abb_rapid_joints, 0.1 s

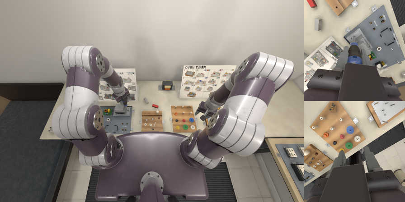R joints 31 9 46 112 2 12 -5, 309 -330 208, 0 0 -100, -47 -88 0, 52. L joints 0 20 37 102 0 21 -138, 412 190 212, 0 0 -100, -67 74 1, 32. Torso joints 907. Base. Camera 31 -2 908, 49 0 -87, -1 -100 0
T_ROB_R: MoveAbsJ [31.3,8.9,46.0,112.0,1.9,12.0,-5.4], vmax, fine, tool0;
T_ROB_R: g_MoveTo 52.2;
T_ROB_L: MoveAbsJ [0.2,19.5,37.1,102.1,-0.3,20.7,-137.8], vmax, fine, tool0;
T_ROB_L: g_MoveTo 32.1;
Set_torso [907.0];
Set_base [0.0,0.0,0.0];

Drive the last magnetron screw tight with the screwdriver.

T_ROB_R: MoveAbsJ [31.2,8.9,46.0,112.0,1.8,12.1,-5.2], vmax, fine, tool0;
T_ROB_L: MoveAbsJ [0.3,19.6,37.3,102.2,-0.2,20.3,-137.9], vmax, fine, tool0;
T_ROB_L: g_MoveTo 0.0;
Set_base [0.1,-0.1,0.0];
